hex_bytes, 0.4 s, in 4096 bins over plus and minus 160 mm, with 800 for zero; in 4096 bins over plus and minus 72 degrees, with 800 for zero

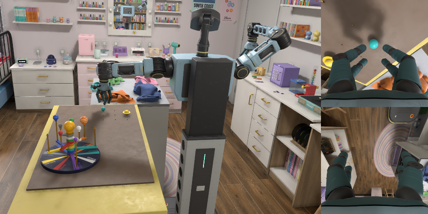R 613 396 1964, 0 100 0, -98 0 -18, 112, tips 19 -66 131, 19 66 131, -19 66 131, -19 -66 131. L -339 689 1856, 0 100 0, -76 0 65, 34, tips 19 25 131, 19 -25 131, -19 -25 131, -19 25 131. Base. Camera 766, 2 36 93, 100 -5 0

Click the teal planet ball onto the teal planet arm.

8008008008008008000008008008008008008008008008008008008007D1807811800800800B08800800800800800800800800800800800800800800800
